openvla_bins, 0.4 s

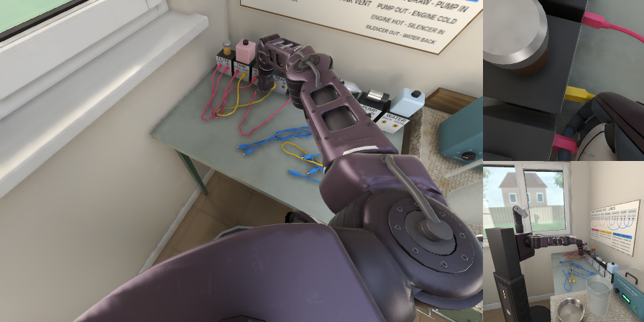R 82 -333 740, -34 -30 89, 45 78 43, 0, tips 11 30 89, 15 48 91, 6 38 52, -8 37 47, -18 35 43. Base. Head -19 62. Camera 528, 0 -47 -88

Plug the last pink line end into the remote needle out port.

129 127 128 127 128 128 0 128 128 128 128 128 128 128 128 128 128 128 128 128 128 128 128 128 128 128 128
